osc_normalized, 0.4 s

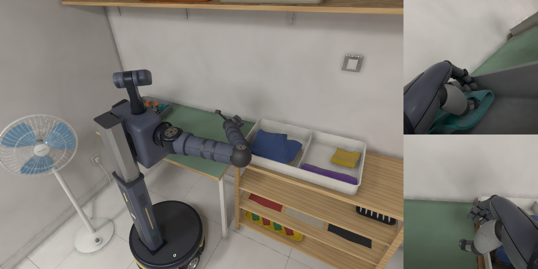R 518 -200 972, 22 55 -80, 97 -8 21, 44, tips 15 17 124, 21 76 126, 4 76 125, -13 77 122, -28 78 109. L 454 512 796, 48 -45 -75, -63 42 -65, 18, tips 15 -30 125, 23 -61 125, 6 -64 126, -10 -40 66, -22 -39 59. Base. Camera -464 -1028 1880, 53 60 -60, 70 -71 -9

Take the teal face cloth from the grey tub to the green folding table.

[0.000, 0.000, 0.000, 0.000, 0.000, 0.000, 0.09, 0.000, 0.000, 0.000, 0.000, 0.000, 0.000, 0.000, 0.000, 0.000, 0.000, 0.000, 0.000, 0.000, 0.000, 0.000, -0.002, -0.018, -0.002, -0.041, 0.011, 0.194, 0.96, 0.001, -0.036, 0.000, -0.004, 0.051, -0.001, 0.000, 0.038, 0.001, 0.000, 0.000, 0.000, 0.000, 0.000, 0.000, 0.000, 0.000, 0.000]
